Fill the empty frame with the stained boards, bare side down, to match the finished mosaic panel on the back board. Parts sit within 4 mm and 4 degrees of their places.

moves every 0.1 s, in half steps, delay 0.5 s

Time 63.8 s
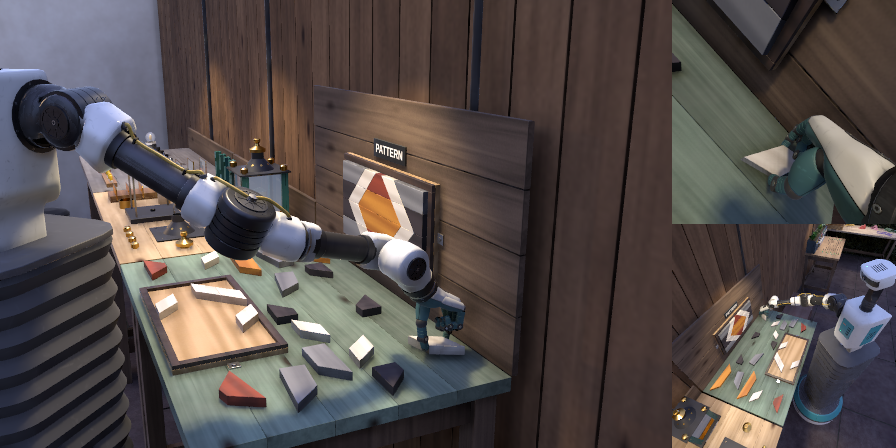C516 R548647562502600502577498563027t515517624i515576625m507543571r490540563l479539557e458571516

R440494558500490500500m500500497r500501498l500501498
R424494569500486500500
R410496570500486500500
R403496564500486500500m500501499r500501499l500501499
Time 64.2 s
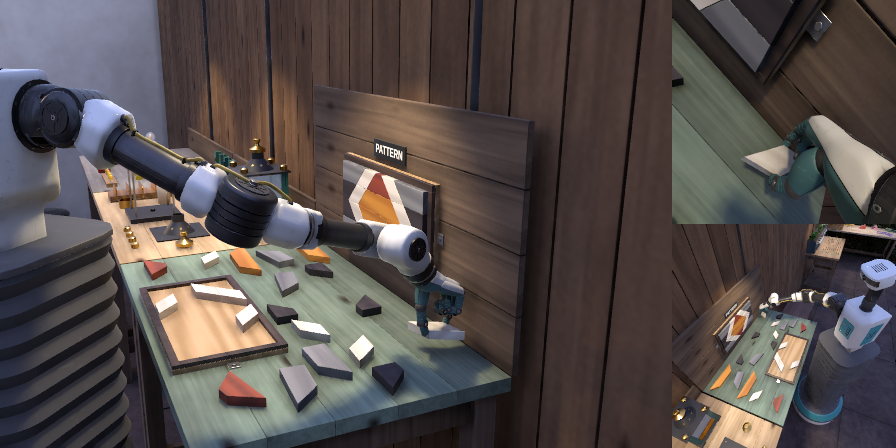C516 R547639563502600502577497564027t515517624i515576625m507543567r490540560l479539554e460564510

R400496557500486500500
R399496551501486502500
R397496545501486502500m500501499r499501499l500501499
R392496541501488502500
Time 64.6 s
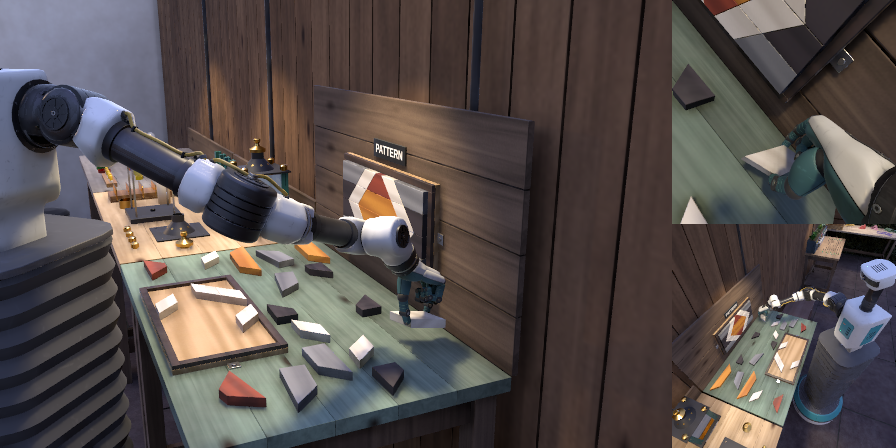C516 R535638575502600502571497570027t515517624i515576625m507543564r490541557l479540552e459563506

R392496535500488500500
R390496532500488500500
R391498529500488500500
R390498525501490502500
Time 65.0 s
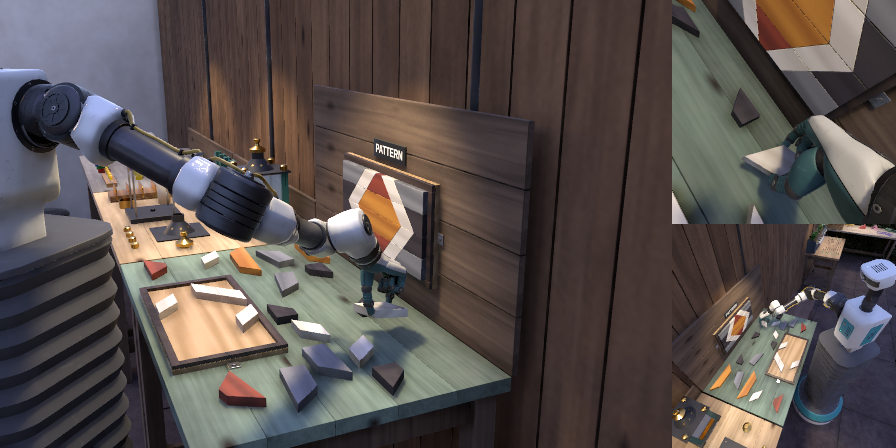C516 R516638586502600502564497576028t515517624i515576625m507544563r490542557l478541551e458561502

R390498522501490502500
R389498521500490500500
R398498519500490500500
R410496515498492501500
